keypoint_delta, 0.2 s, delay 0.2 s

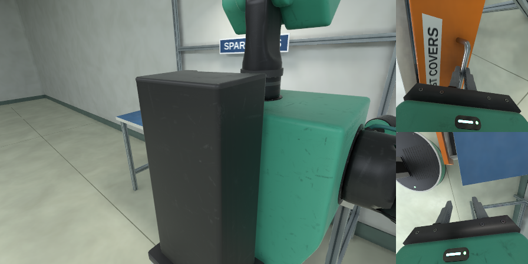R 534 455 601, -1 100 -1, 69 1 72, 50. L 223 649 793, 56 58 59, -40 82 -42, 12. Base. Camera 1332, -2 36 93, 100 5 0

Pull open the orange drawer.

R500500500500500500500500500 L492499492504492504495511494 B500500500
